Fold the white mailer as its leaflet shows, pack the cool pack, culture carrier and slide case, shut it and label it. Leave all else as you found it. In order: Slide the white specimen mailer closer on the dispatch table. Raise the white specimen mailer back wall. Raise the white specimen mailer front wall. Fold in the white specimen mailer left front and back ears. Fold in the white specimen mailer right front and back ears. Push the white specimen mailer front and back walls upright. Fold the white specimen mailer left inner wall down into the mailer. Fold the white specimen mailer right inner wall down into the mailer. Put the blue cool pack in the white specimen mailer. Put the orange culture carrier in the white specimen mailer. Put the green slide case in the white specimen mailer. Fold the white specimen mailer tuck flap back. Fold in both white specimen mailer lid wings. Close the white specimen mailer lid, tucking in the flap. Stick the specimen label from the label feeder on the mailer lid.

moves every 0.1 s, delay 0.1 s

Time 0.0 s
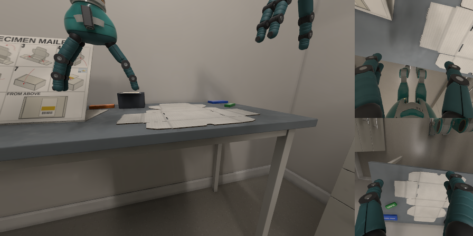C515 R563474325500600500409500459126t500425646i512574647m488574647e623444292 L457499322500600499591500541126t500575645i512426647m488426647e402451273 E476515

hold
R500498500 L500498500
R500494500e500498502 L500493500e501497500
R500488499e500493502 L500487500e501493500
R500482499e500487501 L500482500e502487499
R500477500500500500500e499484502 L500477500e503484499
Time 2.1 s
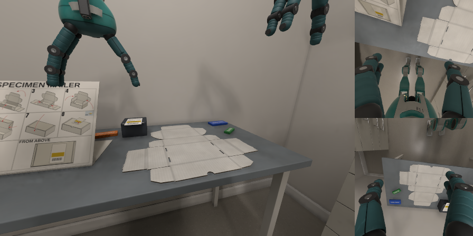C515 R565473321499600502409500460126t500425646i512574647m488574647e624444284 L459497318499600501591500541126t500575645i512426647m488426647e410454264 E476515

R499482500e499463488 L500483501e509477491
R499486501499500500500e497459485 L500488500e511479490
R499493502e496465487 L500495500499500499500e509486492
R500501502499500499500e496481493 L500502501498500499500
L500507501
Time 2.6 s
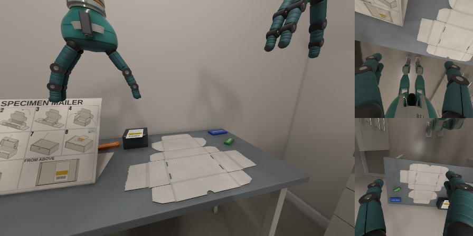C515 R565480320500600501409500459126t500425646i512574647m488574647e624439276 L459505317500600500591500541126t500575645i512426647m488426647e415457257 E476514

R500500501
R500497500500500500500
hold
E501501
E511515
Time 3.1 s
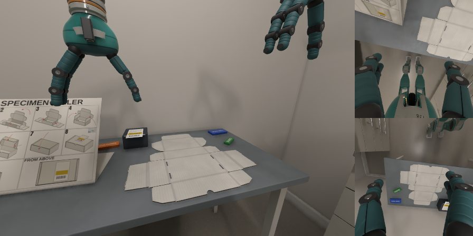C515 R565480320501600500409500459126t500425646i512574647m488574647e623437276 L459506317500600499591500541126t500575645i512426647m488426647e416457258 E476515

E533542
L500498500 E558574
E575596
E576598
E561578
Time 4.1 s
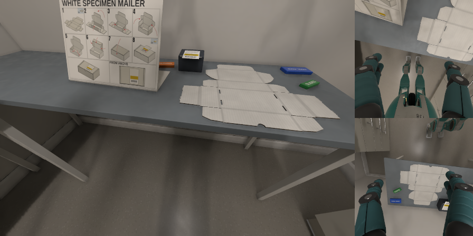C545 R597469290500600499400500500126t500425646i512574647m488574647e632425226 L499494330500600499600500501126t500575645i512426647m488426647e436446293 E500545

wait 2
B500499500
B500496498
B499491496
B499486493
B499480491
B499476489
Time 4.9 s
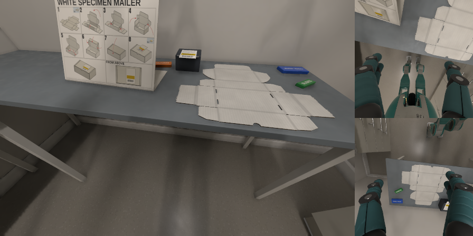C545 R597469290501600499400501500126t500425646i512574647m488574647e633425226 L499494330500600499600500501126t500575645i512426647m488426647e436446293 E500545

B498472487
B498469485
R501500499 B498467485
B497465484
B497464483
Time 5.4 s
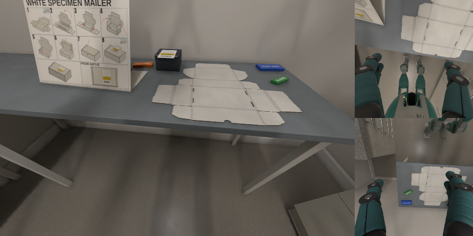C545 R597469290500600500400500500126t500425646i512574647m488574647e632425226 L499494330500600499600500501126t500575645i512426647m488426647e436446293 E500545

B498464483
B498466484
B498467485
B498469486
B498472487
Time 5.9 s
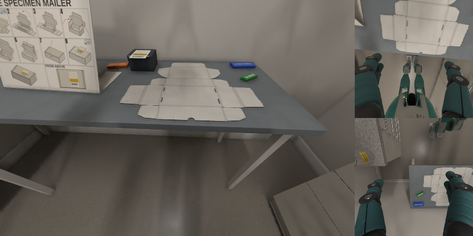C545 R597469290500600499400500500126t500425646i512574647m488574647e632425226 L499494330500600499600500501126t500575645i512426647m488426647e436446293 E500545

B498476488
B498480490
B499485493
B500490496
B500495498
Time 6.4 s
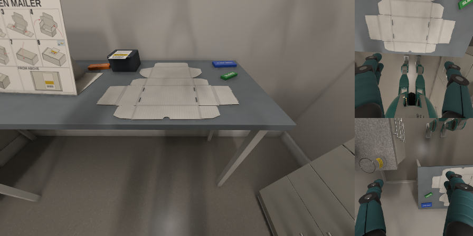C545 R597469290500600500400500500126t500425646i512574647m488574647e632425226 L499494330499600499600501501126t500575645i512426647m488426647e435446293 E500545

hold
hold
hold
hold
hold
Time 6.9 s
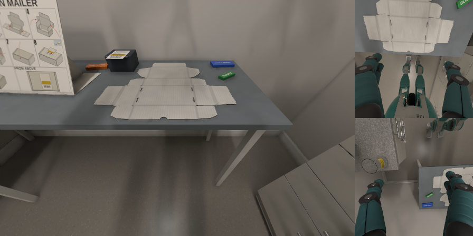C545 R597469290500600500400500500126t500425646i512574647m488574647e632425226 L499494330500600499600500501126t500575645i512426647m488426647e436446293 E500545

Lt500501500i500499500m500499500
Lt500506497i500494497m500494497
Lt500515490i500484491m500484491
Lt500523483i500477485m500477485
Lt500521483i500478485m500478485
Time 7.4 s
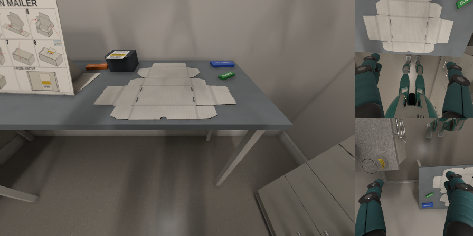C545 R597469290500600499400500500126t500425646i512574647m488574647e632425226 L499494330500600499600500501126t500581642i512420644m488420644e436446293 E500545

Li500485489m500485489
hold
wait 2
Rt500499500i500501500m500501500
Rt500494497i500507497m500507497
Rt500484490i500516491m500516491
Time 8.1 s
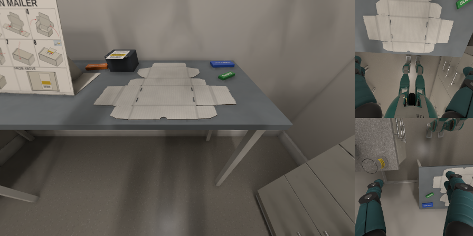C545 R597469290500600499400500500126t500425646i512574647m488574647e632425226 L499494330500600499600500501126t500602626i512398629m488398629e436446293 E500545

Rt500478483i500523485m500523485
Rt500479483i500522485m500522485
Ri500515489m500515489
hold
hold
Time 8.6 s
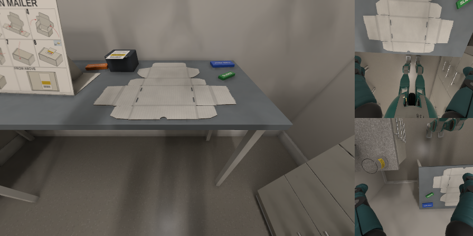C545 R597469290500600499400500500126t500400627i512600631m488600631e632425226 L499494330500600499600500501126t500602626i512398629m488398629e436446293 E500545

hold
hold
L502501499499500499500
L507503496497499496500
L514506492495498492500
L519508488493497488500
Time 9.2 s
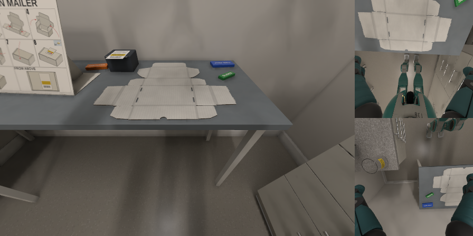C545 R597469290500600499400500500126t500398626i512602629m488602629e632425226 L502494329504600496600496502126t500602626i512398629m488398629e436446293 E500545

L525508484490496485500
L530506481487494482500e496519501
L535502479484492478500e495522501
L538496477481491475500e494527500
L539489477477488473500e494532499
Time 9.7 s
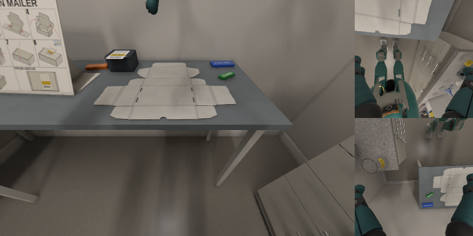C545 R597469290500600500400500500126t500398626i512602629m488602629e632425226 L519497318539589476592465518126t500602625i512398629m488398629e434456294 E500545

L538480481473485471500e493535497
L533470487469483470500e492539495
L526461497465482469500e491542493
L516454509460480468500e490544490
L502451523456479468500e489546486
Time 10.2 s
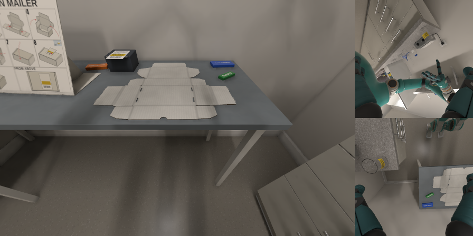C545 R597469290500600499400500500126t500398626i512602629m488602629e632425226 L538480312586533461551449569126t500602625i512398629m488398629e430475292 E500545

L486452538452478467500e489547481
L468461554448478467500e489549477
L449473568445479467500e489548474
L433492576443480466500e489547471
L420512578443481466500e489543468
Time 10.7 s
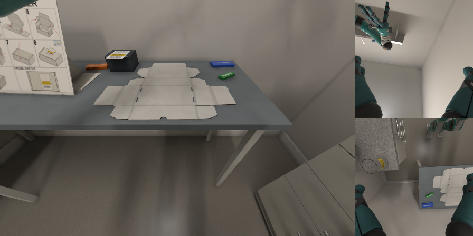C545 R597469290500600499400500500126t500398626i512602629m488602629e632425226 L521457341589456509501523597126t500602625i512398629m488398629e424500282 E500545

L412532574446483467500e490537468
L411548565449485469500e491530470
L416560554452487471500e491525473
L423566542456489473500
L432569531460491475500
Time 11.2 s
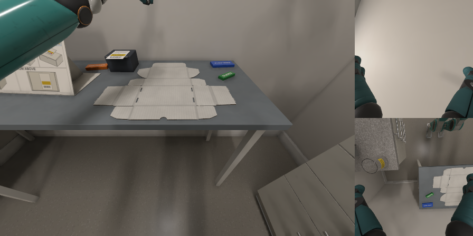C545 R597469290500600499400500500126t500398626i512602629m488602629e632425226 L474481377548459578517591537126t500602625i512398629m488398629e417518266 E500545

L442566520463493477500
L452564510466495479500e491508486
L460559503468497480500e493507487
L468555497471499480500e493505489
L475547492474501481500e493503490
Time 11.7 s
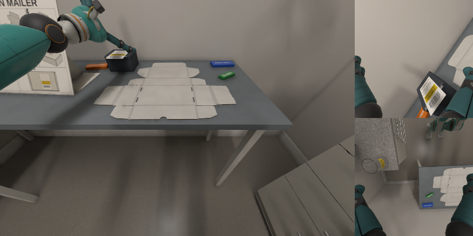C545 R597469290500600499400500500126t500398626i512602629m488602629e632425226 L445517384531503595555581480126t500602625i512398629m488398629e411523257 E500545

L481542488476502482500e493503491
L485536485479502483500e493502491
L489530484481503484500e494502492
L493523484484503485500
L495518484486503486500
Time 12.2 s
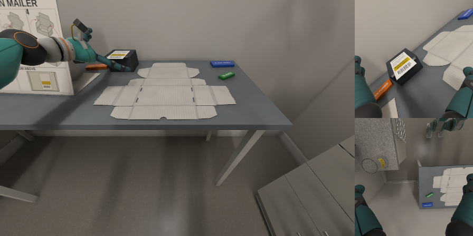C545 R597469290500600500400500500126t500398626i512602629m488602629e632425226 L437538376540529587575544451126t500602625i512398629m488398629e407524252 E500545

L496513485488504487500
L497510487491504489500
L498507489493503491500
L499505491494502492500
L500503493496502494500
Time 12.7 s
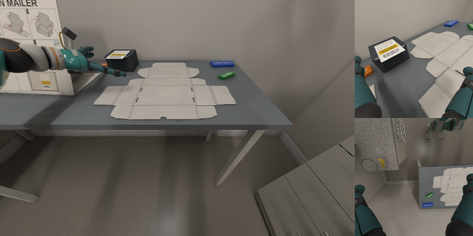C545 R597469290500600500400500500126t500398626i512602629m488602629e632425226 L435544368552534578578517440126t500602625i512398629m488398629e405525249 E500545

L500501496497501497500
L500500498
hold
hold
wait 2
R502501500500501500500
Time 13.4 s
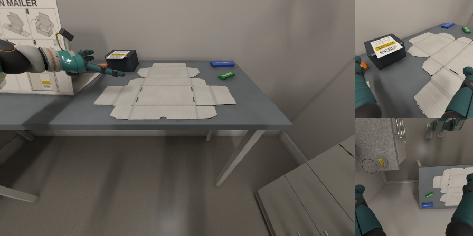C545 R597469290500600499400500500126t500398626i512602629m488602629e632425226 L435544367555535576578512439126t500602625i512398629m488398629e404525248 E500545

R506502499501502501500
R509503499501503501500
R512505499502504501500
R515507498502505502500
R517510498502505503500
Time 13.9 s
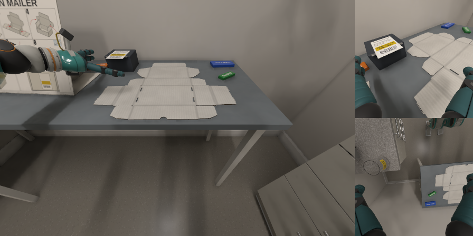C545 R602470290499600502400498505126t500398626i512602629m488602629e635429224 L435544367555535576578512439126t500602625i512398629m488398629e404525248 E500545

R517514499502505504500
R515517500502506504500e513529494
R512521501501506505500e512535498
R508526504501505506500e511541502
R503531507501503507500e509544505
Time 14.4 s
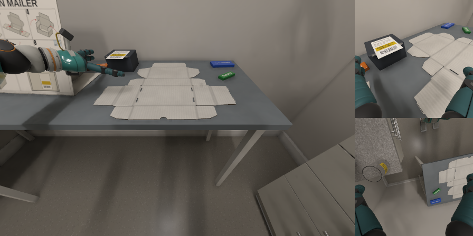C545 R610480290490599505402490516126t500398626i512602629m488602629e641443221 L435544367554535576578512439126t500602625i512398629m488398629e404525248 E500545

R496531510501502507500e504545510
R487533514500501506500e501545517
R479535518500499506500e496547525
R471531524501498506500e491545530
R464534529500499505500e484546538 L500503500
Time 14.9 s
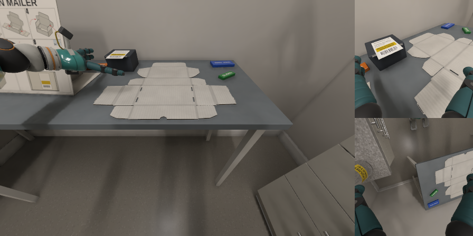C545 R603498297478597506404477517126t500398626i512602629m488602629e642468229 L435544367554534577578512439126t500602625i512398629m488398629e404525248 E500545

R457531533501499504500e478541542
R450527537e473534545
R443525538502500500500e466529549
R438521538503500498500e461523550
R434515536504499497500e457515548
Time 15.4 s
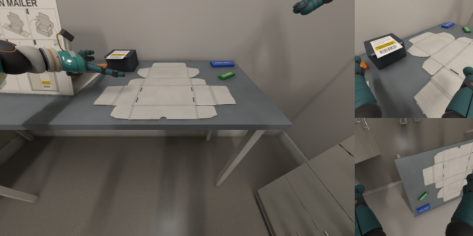C545 R575514316474596507405474515126t500398626i512602629m488602629e629489253 L435545367554535576578512439126t500602625i512398629m488398629e404525248 E500545

R431511532506499495500e454509546
R431505527508498494500
R432501522508498494500
R435496517509497494500
R439495513510497493500
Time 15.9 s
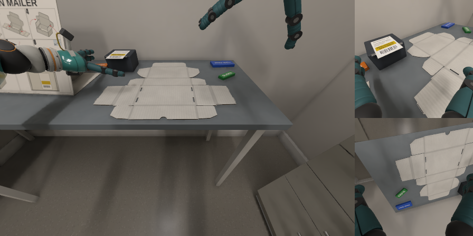C545 R538518332485597518402483509126t500398626i512602629m488602629e602492278 L435544367554535576578512439126t500602625i512398629m488398629e404525248 E500545

R444493509511497493500
R450492505511497494500e463487518
R457491503510497496500e469487513
R464492501509497497500e473489510
R471493500507497497500
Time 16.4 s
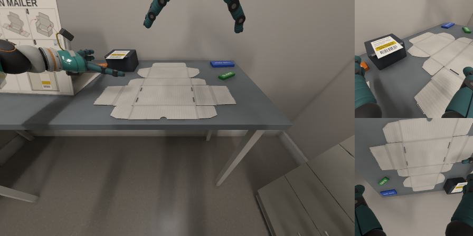C545 R510513336494593535400493501126t500398626i512602629m488602629e580486289 L435544367554535576578512439126t500602625i512398629m488398629e404525248 E500545

R479496500505498498500
R487497500504499499500
R495498499
hold
hold
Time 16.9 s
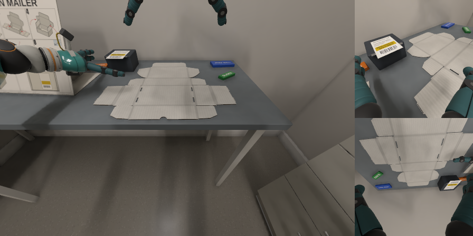C545 R502511336496591542400497498126t500398626i512602629m488602629e571483292 L435544367554535576578512439126t500602625i512398629m488398629e404525248 E500545

hold
R500504501t500501501i500499501m500499501
R496519506t500509508i500489506m500489506
R493535510t500512510i500487508m500487508
R491542511t500512510i500488508m500488508
R491542512t500503502i500499500m500499500
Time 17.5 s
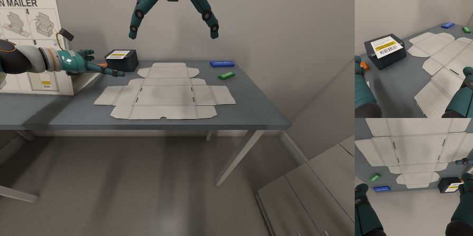C545 R501519339496591542400497498126t500405632i512594634m488594634e570487291 L435544367554535576578512439126t500602625i512398629m488398629e404525248 E500545

R491542512t500513507i500490505m500490505
R492542512t500502502i500497502m500497502
R492542512t500512506i500489506m500489506
R491542511t500521509i500482508m500482508
R491542512t500501501i500499500m500499500
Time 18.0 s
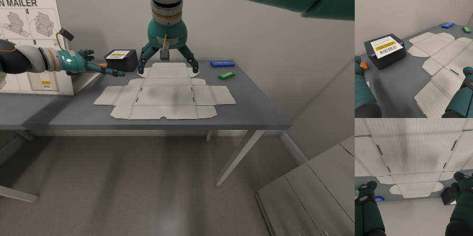C545 R496543345496591542400497498126t500416639i512585640m488585640e565496288 L435544367554535576578512439126t500602625i512398629m488398629e404524248 E500545

R492540511t500491496i500506497m500506497
R495528506i500510496m500510496
R499514502
R500509500
R500510500
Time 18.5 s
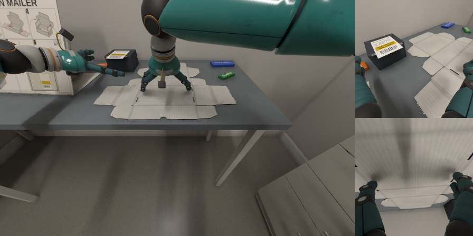C545 R493560349496591542400497498126t500414639i512585640m488585640e558501285 L435544367554535576578512439126t500602625i512398629m488398629e404524248 E500545

R500509500
R500508500
R501508500
Rt500503502
hold
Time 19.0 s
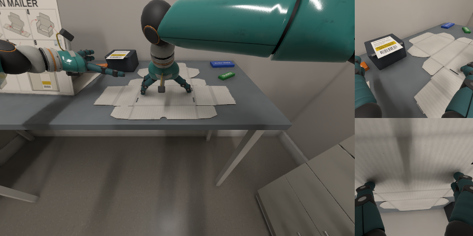C545 R492563350497590543400498497126t500411637i512585640m488585640e556502284 L435545367554535576578512439126t500602625i512398629m488398629e404525248 E500545

Rt500504502
R502507497t500504503
R503507486t500505503 L500499500
R502507472t500505503
R502507464t500506503e518512493 L500499499
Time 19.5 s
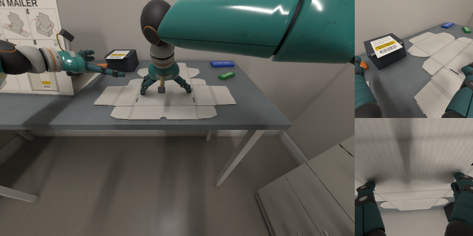C545 R492563349497590543400498497126t500412637i512586639m488585640e558503284 L435545367555535576578512439126t500602625i512398629m488398629e404525248 E500545

R501507463499502502500t500507504i500497502 L500499499
R501507464i500496502 L500500499
R501507463t500508504i500495502 L501500499
R502507463i500495503 L501499499
R502507465t500508505i500495503 L500500499
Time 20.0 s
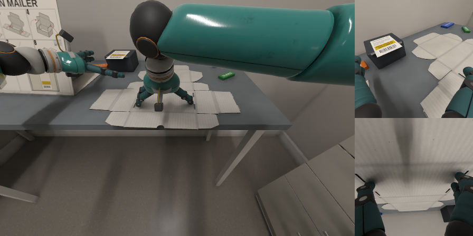C545 R493563330497590544400498498126t500411637i512587639m488585640e565508280 L436545366554535576578512439126t500602625i512398629m488398629e404525247 E500545

R501507478t500505503i500497501
Rt500506504i500496502m500497502 L500500500
R501508496t500509504i500494503m500495502
Rt500507504i500495503m500496502
R501508495t500505503i500497502m500499500
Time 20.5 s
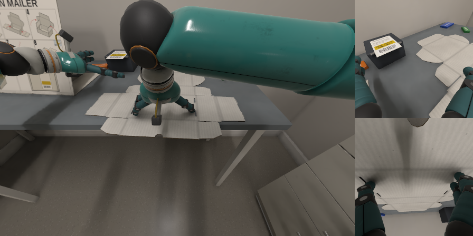C545 R493563321497590544400498498126t500412638i512586639m488583641e567511278 L436545365554535576578512439126t500602625i512398629m488398629e404525247 E500545

R501508484498499502500t500506503i500496502
R502508473498497502500
R503508469499497501500t500505503i500497502m500501500
R503508470499497501500t500506503i500496502
R502508480t500509505i500493503m500497501
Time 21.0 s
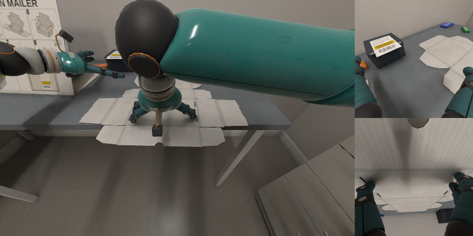C545 R493563314496590543400498494126t500412637i512587639m488582641e569513277 L436545365554535576578512439126t500602625i512398629m488398629e404525247 E500545

R502508491
hold
R501507496499500502500t500511505i500492504m500498501
Rt500512506i500491505m500498501
hold
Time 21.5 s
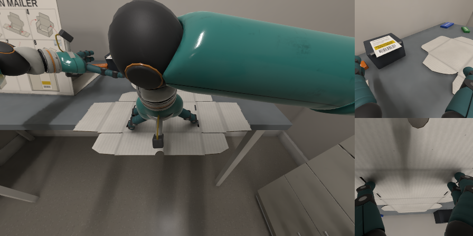C545 R493563308495590543400499492126t500412637i512586638m488579642e570514276 L436545365554535576578512439126t500602625i512398629m488398629e404525247 E500545

R503508497t500514507i500490505m500497502 L501500500
R512508498t500512506m500499501 L511500500
R523508499t500509505i500493504m500502500 L521500500
R531510500t500504502i500497502m500504498 L526500501
R532510501t500500501i500498501m500504498 L526500501
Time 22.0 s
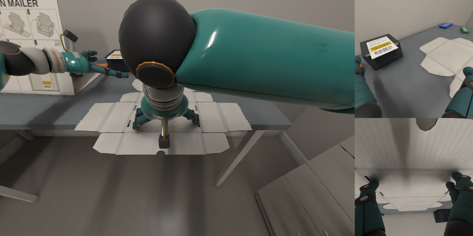C545 R497562308495590543400499491126t500418641i512583640m488577644e574514276 L440545365555534576578512439126t500602625i512398629m488398629e405526247 E500545

R521510501t500499500i500499501m500504498 L516500501
R510508501t500498499 L505500501
Rt500498499i500498501m500503499
R504509500t500497499m500502499
Ri500498501
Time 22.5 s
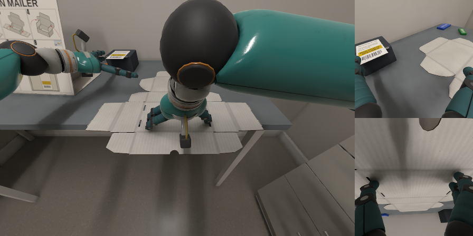C545 R504563308495590543400498491126t500418641i512586640m488582641e582513274 L447545366554534576578512439126t500602625i512398629m488398629e408527247 E500545

Rm500501499
hold
L500501501
Ri500499501
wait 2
R505497500t500497498 L493510504500495499500
R504488498i500499500 L486520506500490499500
R497488489499503502500 L488526506500490500500
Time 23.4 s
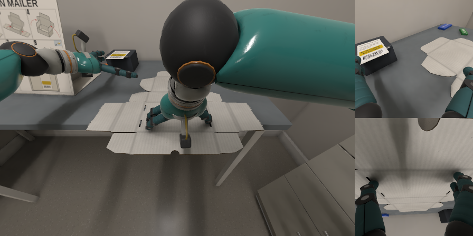C545 R505562308495590542400499491126t500416640i512585640m488584640e582513274 L446546366552534578580511441126t500602625i512398629m488398629e408528247 E500545

R492497478500505501500t500499499m500501499 L493527505500492500500
R491507474500504500500 L498527506500497500500
R496507484i500501500m500501500 L501516504
R499503495
L500501500
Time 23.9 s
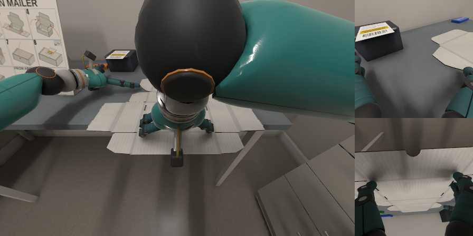C545 R502561299496591542400497497126t500414638i512585640m488585640e578516272 L442558369544534583586511450126t500602625i512398629m488398629e413530247 E500545

hold
R500501498 L500501500
R499503494 L501505501500502500500
R498506491500501500500 L502509503499504500500
R498509494 L504507506499508500500
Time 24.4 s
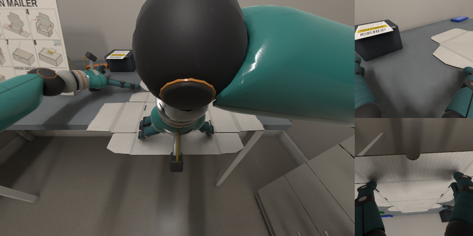C545 R502561298496591542400497497126t500414638i512585640m488585640e578517272 L442559370545534583585511449126t500602625i512398629m488398629e413530248 E500545

R499510498 L505502508500511501500
R500510500
R500508500t500500501 L501500501500502500500
R500505499
L503500500
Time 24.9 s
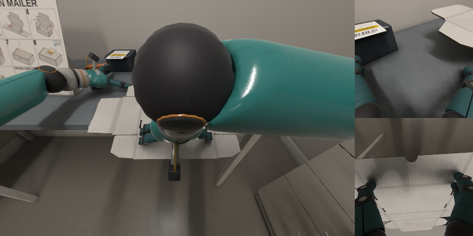C545 R502566296497590542400498498126t500413638i512585640m488585640e578519270 L444560372554534577578512439126t500602625i512398629m488398629e415526254 E500545

L513501499500501500500
Rt500502501 L521501498500502500500
L523501498500502500500
L523500499500502500500
Rt500502501 L524500499500503500500
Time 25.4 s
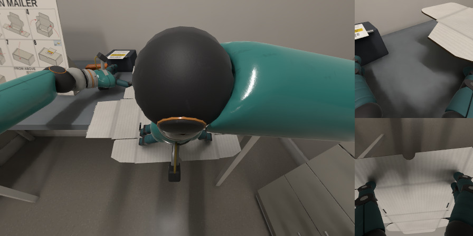C545 R502566296497591542400498498126t500413638i512585640m488585640e578519270 L453561371556534575577512437126t500602625i512398629m488398629e417527254 E500545

Rt500503501 L521500499
L511500499
hold
L500501500
hold
R500498501t500505503i500492504m500493504
